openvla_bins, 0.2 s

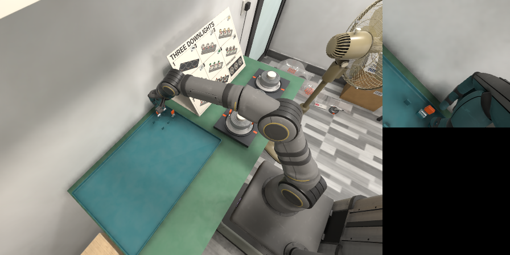R -133 -84 731, 6 52 85, -79 -50 36, 7, tips 13 25 104, 13 54 105, 5 36 62. Base. Camera 688, -5 -51 -86

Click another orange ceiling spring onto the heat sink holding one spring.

120 127 138 128 128 128 23 128 128 128 128 128 128 128 128 128 128 128 128
